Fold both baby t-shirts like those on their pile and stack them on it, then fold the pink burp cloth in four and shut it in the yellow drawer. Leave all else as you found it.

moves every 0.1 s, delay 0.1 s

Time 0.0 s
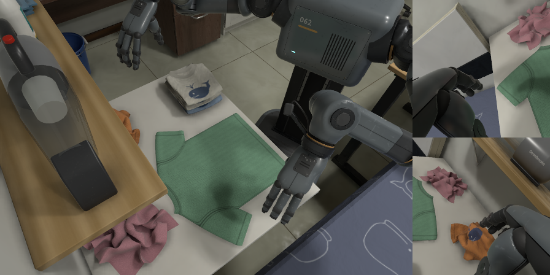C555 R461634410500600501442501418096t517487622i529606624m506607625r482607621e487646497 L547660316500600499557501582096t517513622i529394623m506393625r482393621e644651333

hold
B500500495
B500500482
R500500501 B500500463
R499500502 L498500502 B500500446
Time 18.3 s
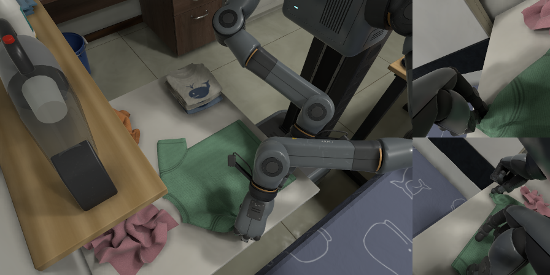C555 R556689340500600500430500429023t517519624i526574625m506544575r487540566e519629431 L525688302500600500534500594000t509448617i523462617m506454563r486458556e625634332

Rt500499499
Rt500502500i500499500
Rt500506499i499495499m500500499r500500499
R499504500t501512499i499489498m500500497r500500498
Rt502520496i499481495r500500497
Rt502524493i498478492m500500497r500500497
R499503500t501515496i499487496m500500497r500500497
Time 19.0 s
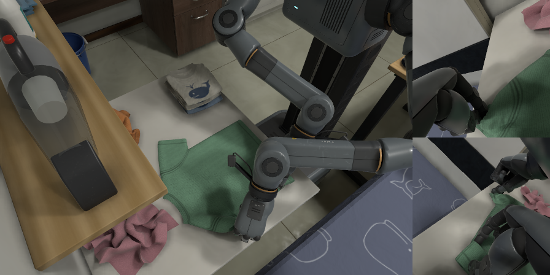C555 R556689340500600500430500429007t517529622i525562623m506544572r487540564e519629431 L525688302500600500534500594000t509448617i523462617m506454563r486458556e625634332

Rt500503500i500499501m500500497r500500497
Rt500499501i500502502m500500497r500500497
Rt500498501m500500499r500500499
R499502500t499494502i500505502m500500502r500500502
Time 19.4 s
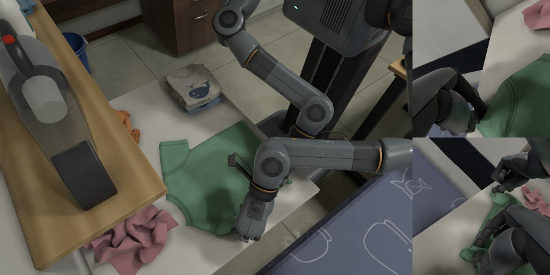C555 R556690340500600500430500429000t518538621i524556622m506544569r487540560e519629431 L525688302500600500534500594000t509448617i523462617m506454563r486458556e625634332

Rt499490503i501509503m500500505r500500505
Rt499488503i501510503m500500506r500500506
Rt500489502i501510502
Rt500490502i501509502
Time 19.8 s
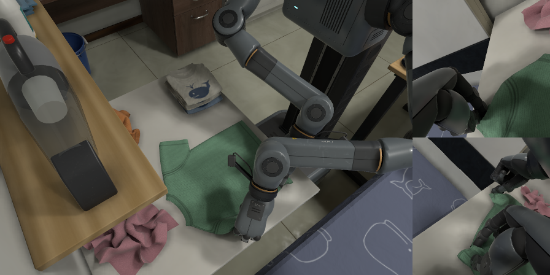C555 R556689340500600500430500429004t517532623i525561624m506544573r487540565e519629431 L525688302500600500534500594000t509448617i523463617m506454563r486458556e625634332

Rt500492501i501508501
Rt500493501
Rt500502500i500501500
R499505500t500509499i499493499m500500499r500500499
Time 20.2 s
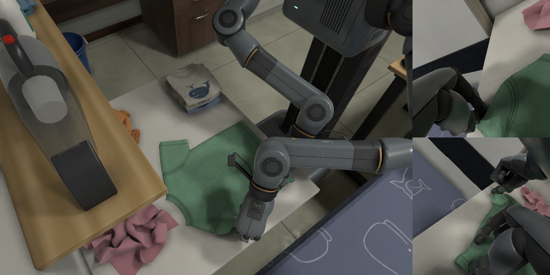C555 R556689340500600500430500429014t517525623i525568625m506544575r487540567e519629431 L525688302500600500534500594000t509448617i523463617m506454563r486458556e625634332

Rt501518496i499484496m500500497r500500497
Rt502525492i498478492
Rt503524490i498479490m500500497r500500497
R499502499t502516494i499486494m500500497r500500497
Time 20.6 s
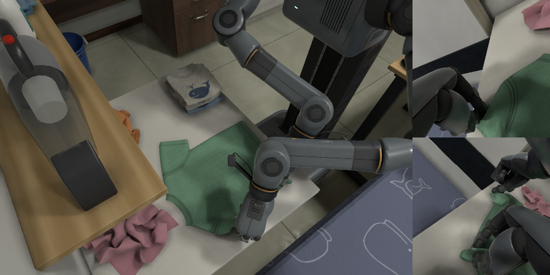C555 R556690340500600500430500429000t517539621i524555621m506544572r487540564e520629431 L525688302500600500534500594000t509448617i523463617m506454563r486458556e625634332

Rt503520492i499482492m500500497r500500497
R498502499m500500497r500500497
Rt503522490i498479489m500500497r500500497
Rt504523490i498478489m500500497
